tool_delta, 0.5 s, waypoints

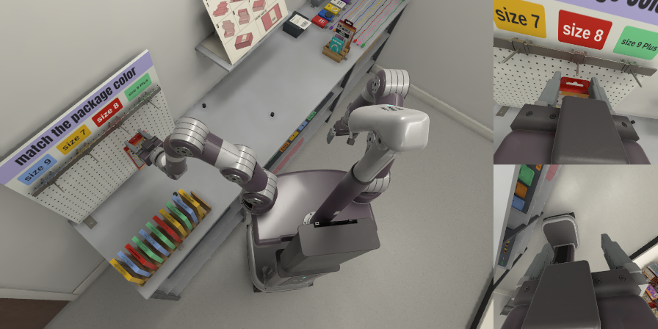R 447 1220 689, 0 100 0, 99 0 11, 94. L -395 1032 573, -77 18 61, 62 0 78, 55. Base. Camera 1435, 2 91 42, 100 -2 0

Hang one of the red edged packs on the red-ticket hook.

R501500500 L501501510498500500498 B500500500
